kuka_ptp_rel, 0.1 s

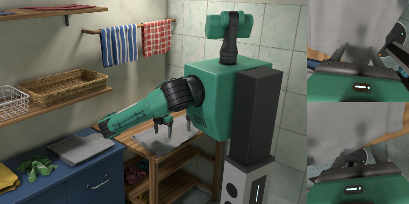R joints 30 36 -53 120 46 -104 57, 432 -157 58, 0 1 -100, 10 -100 -1, 84. L joints 52 28 -77 112 57 -96 12, 450 61 68, 0 -1 -100, -92 -39 0, 82. Torso joints 689. Base. Camera -819 909 894, 79 -49 -38, -53 -85 0

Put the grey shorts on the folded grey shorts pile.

R: PTP_REL {A1 0.72, A2 -0.51, A3 -1.05, A4 -0.01, A5 0.11, A6 -0.08, A7 1.26}
R: GRIP(81.2)
L: PTP_REL {A1 1.24, A2 -0.48, A3 -0.72, A4 -1.35, A5 0.89, A6 0.75, A7 -6.05}
L: GRIP(80.4)
